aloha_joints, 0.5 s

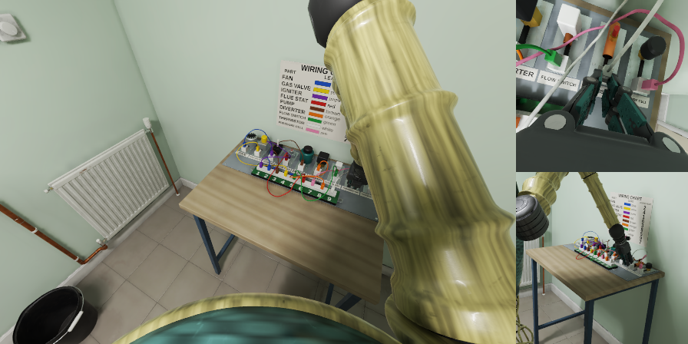R joints 127 -13 -25 117 -44 19 73, 737 -391 54, 45 -23 -86, -45 -90 1, 12. Torso joints 682. Base. Camera 132 2 684, 72 2 -69, 3 -100 0
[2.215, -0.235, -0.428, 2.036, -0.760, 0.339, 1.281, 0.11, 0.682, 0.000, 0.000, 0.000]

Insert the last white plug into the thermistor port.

[2.187, -0.232, -0.428, 2.023, -0.749, 0.347, 1.276, 0.07, 0.681, 0.000, 0.000, 0.000]
